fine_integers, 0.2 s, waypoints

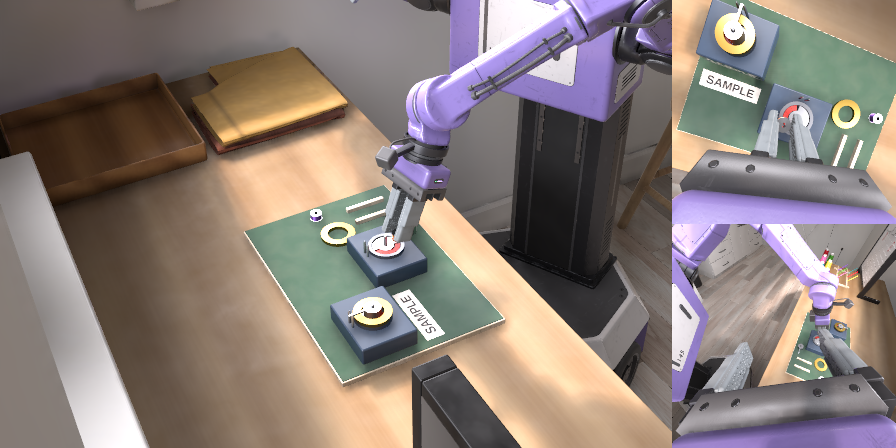R 383 -154 343, 18 84 -51, 95 -2 30, 94. L 619 47 88, 36 -12 -92, -31 -95 0, 19. Camera 1571 716 1025, -60 -50 -62, -60 80 -6
38335,-15418,34303,-15626,-18049,-11870,9400,61888,4736,8822,29857,-4767,5956,1945

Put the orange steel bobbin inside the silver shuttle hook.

38323,-15380,34327,-15623,-18050,-11873,9400,61929,2449,9122,29725,-5157,5929,1395
